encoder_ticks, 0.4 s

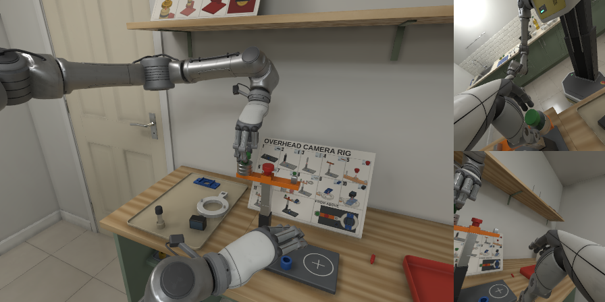R joints 32 17 -50 85 -27 -21 86, 709 78 224, 46 59 -66, 75 14 64, 104, tips 9 -10 133, 25 112 135, 6 113 135, -11 113 131. L joints 66 62 -52 75 121 -92 -80, 656 338 334, 0 0 -100, 32 95 0, 47, tips 13 -19 134, 25 -82 136, 7 -83 135, -11 -45 68. Torso joints 858. Base. Camera 640 -343 624, -5 92 -38, 100 5 -1
2414,2244,1484,3014,1737,1804,3031,104,9,-10,133,25,112,135,6,113,135,-11,113,131,2802,2748,1458,2906,3420,1001,1140,47,13,-19,134,25,-82,136,7,-83,135,-11,-45,68,858,0,0,2048

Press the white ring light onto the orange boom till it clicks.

2414,2244,1484,3014,1737,1803,3031,104,9,-10,133,25,112,135,7,113,135,-11,113,131,2803,2747,1458,2907,3420,1001,1142,46,13,-19,134,26,-82,136,7,-82,135,-11,-43,71,858,0,0,2048
